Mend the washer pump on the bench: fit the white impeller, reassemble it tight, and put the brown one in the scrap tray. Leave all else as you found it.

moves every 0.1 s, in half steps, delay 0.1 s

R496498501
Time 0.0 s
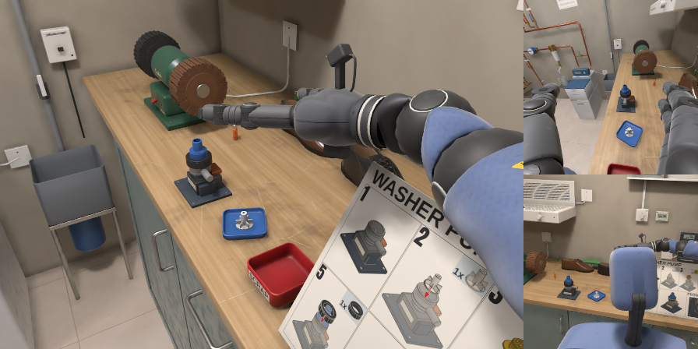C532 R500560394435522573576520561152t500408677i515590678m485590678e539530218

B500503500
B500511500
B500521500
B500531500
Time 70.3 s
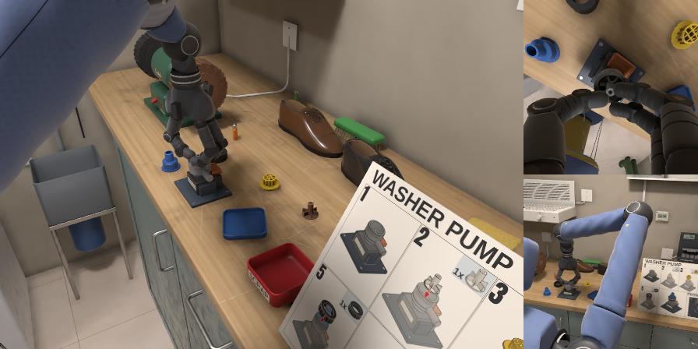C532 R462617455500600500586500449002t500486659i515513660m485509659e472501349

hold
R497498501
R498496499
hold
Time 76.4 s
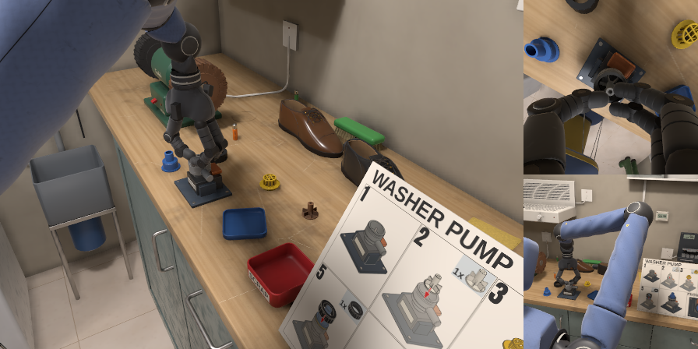C532 R462617455500600500586500449002t500486659i515513660m485509659e473501349

R494496504
R493494505
R496496503
R499498502t500501499
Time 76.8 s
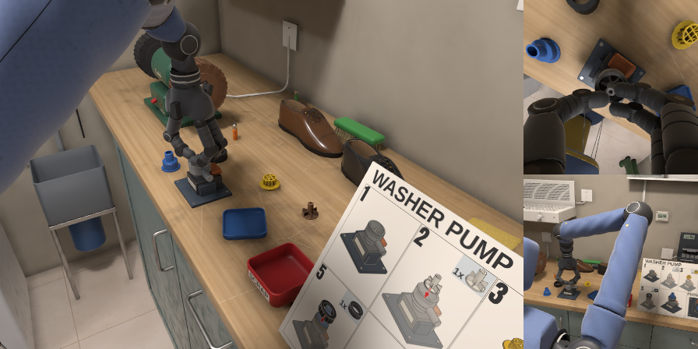C532 R461617456500600500586500449002t500487659i515513661m485509659e472501349

hold
R497500501
R497502501
hold
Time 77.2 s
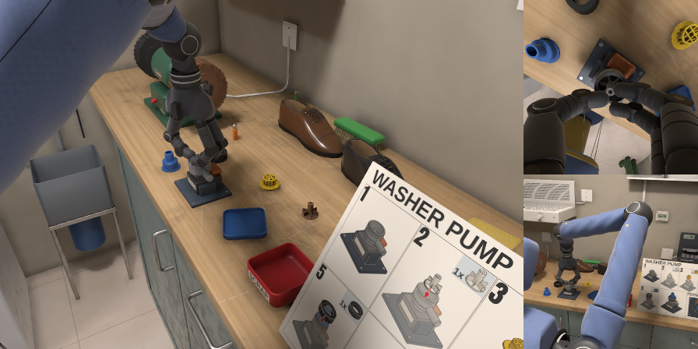C532 R462617456500600500586500449002t500486659i515513660m485509659e473501349

R495500502
R496498504
R498496504
R497496501
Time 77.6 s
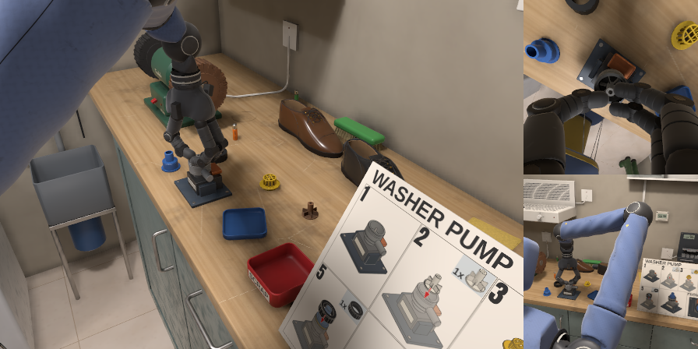C532 R462617456500600500586500449002t500486659i515513660m485509659e473501349

R498498499
R497500501
R497502501
hold
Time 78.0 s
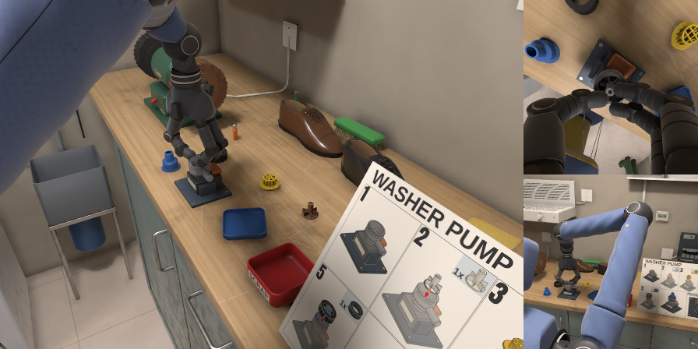C532 R462617456500600500586500449003t500486659i515512660m485509659e473501349

hold
R497502501
hold
R497500501
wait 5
R499498502
R499496502
R497496501
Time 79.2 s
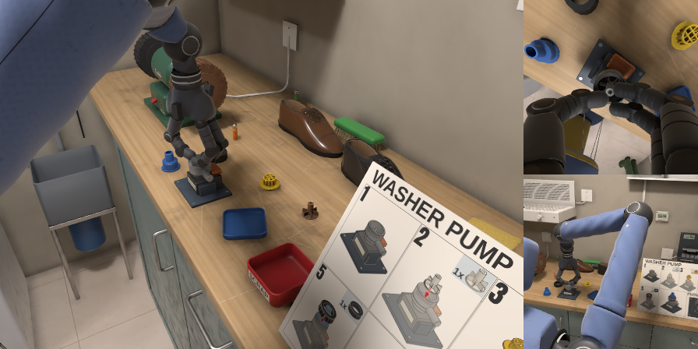C532 R462617456500600500586500449003t500485659i515512660m485509659e473501349

R496500500
Rt500502499i500496498
R497502501t500501499m500501500
hold
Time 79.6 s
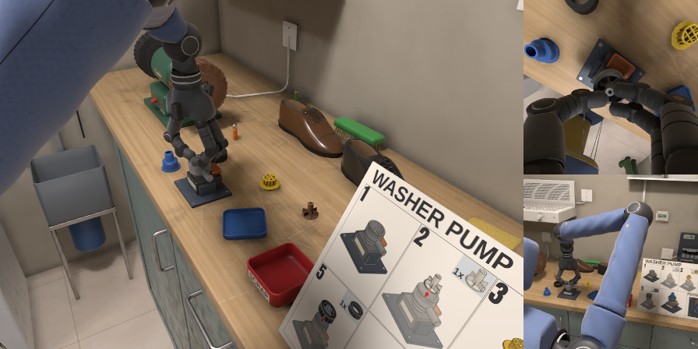C532 R462617456500600500586500449003t500485658i515512660m485509659e473501349

R499500502
R500498500t500502500
R498498499m500499500
Rt500503499i500495498
R497500501
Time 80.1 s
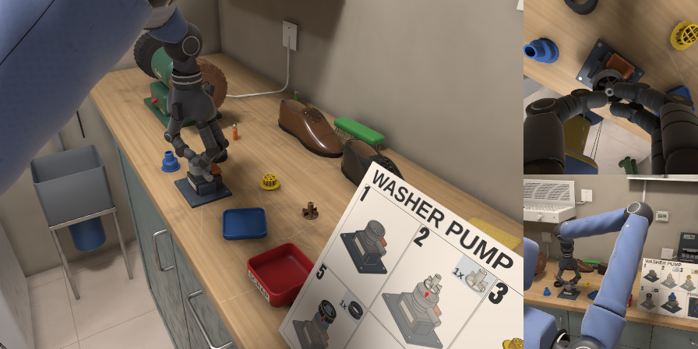C532 R462617455500600500586500449003t500485659i515512660m485509659e473501348

R497502501
hold
R498500499
R498498499
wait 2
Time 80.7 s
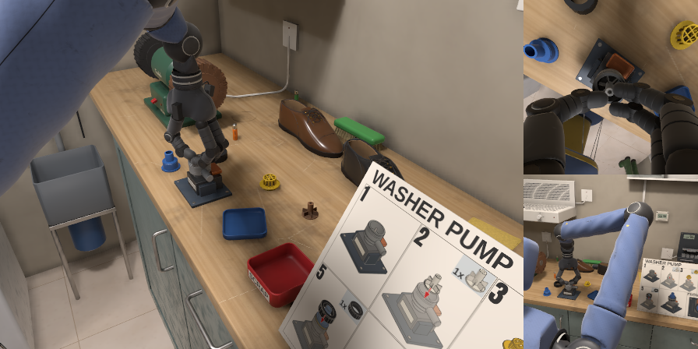C532 R462617455500600500586500449003t500485659i515512660m485509659e473501348

R496500500
R497502501
hold
R495498497
R496498496
R498498499
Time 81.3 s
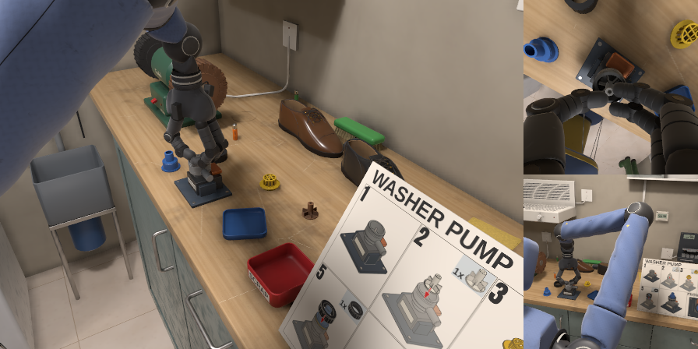C532 R462617455500600500586500449003t500485659i515511660m485509659e473501348

R496496500
R494496499
R494498499
R496500500
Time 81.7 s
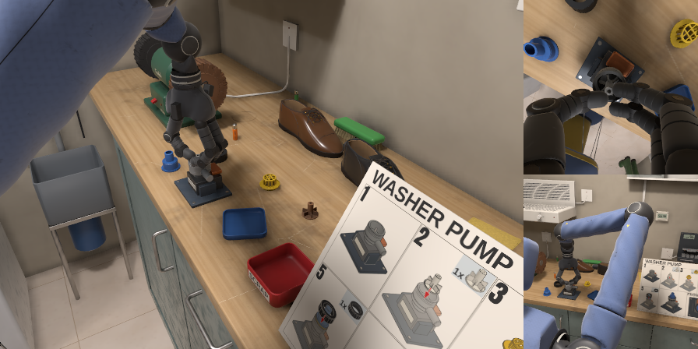C532 R462617455500600500586500449002t500485659i515511660m485509659e473501348

R496502503
hold
R496500500t500503499
R495498497
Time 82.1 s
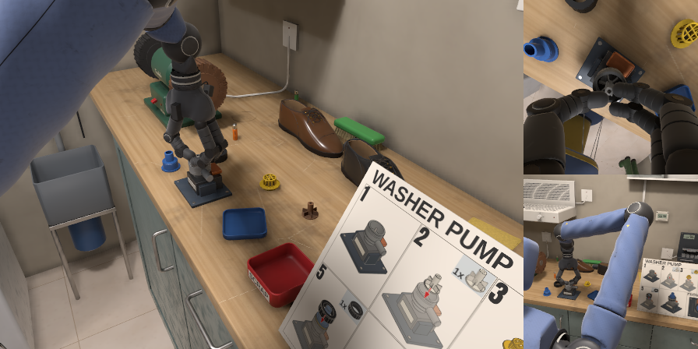C532 R462617455500600500586500449002t500486658i515511660m485509659e473501348

R494496499
R496496504
R497500505i500495498m500499499
hold
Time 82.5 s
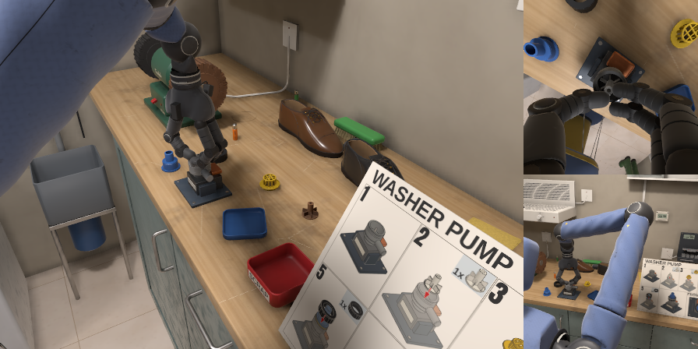C532 R462617455500600500586500449000t500487658i515511660m485508659e473501348

R496502503
R497502501m500499500
R495500502
R492496503
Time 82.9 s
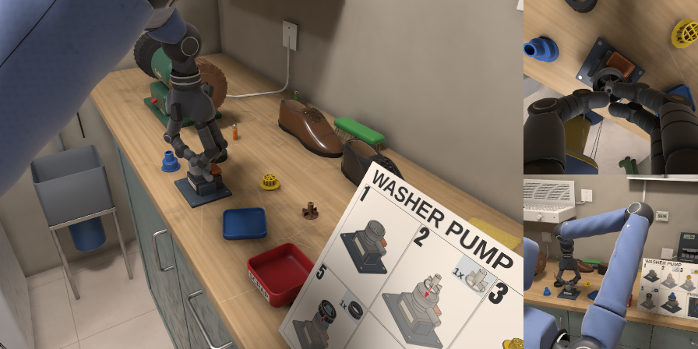C532 R462617455500600500586500449000t500487658i515511660m485507658e473501348

R495498502
hold
R497500501
R497502501
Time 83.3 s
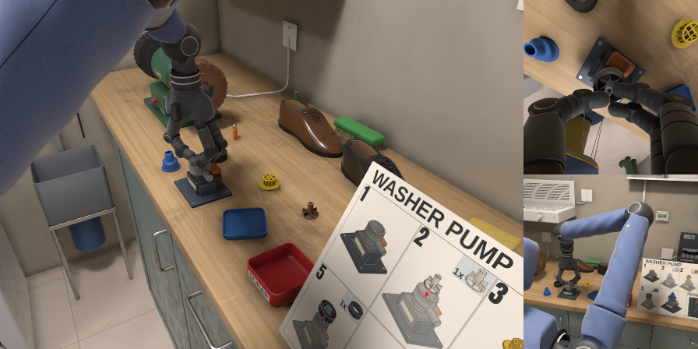C532 R462617455500600500586500449000t500487658i515511660m485507658e473501348

hold
R492498503
R494498504
R496498503
